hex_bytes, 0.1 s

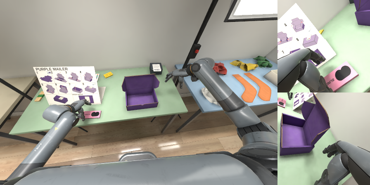R 255 489 467, 0 100 0, -78 0 62, 96, tips 17 -10 123, 29 104 124, 6 104 125, -18 103 121. L -367 586 294, 0 100 3, 4 3 -100, 96, tips 16 12 122, 29 -102 125, 6 -106 125, -13 -40 67. Base. Head -4 52. Camera 661, 0 79 62, 100 0 0

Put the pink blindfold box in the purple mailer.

8008008008008008000178008008008008008008008008008008008008217F682A8008008000008017E08037FF81E80280081C800800800800800800800800800
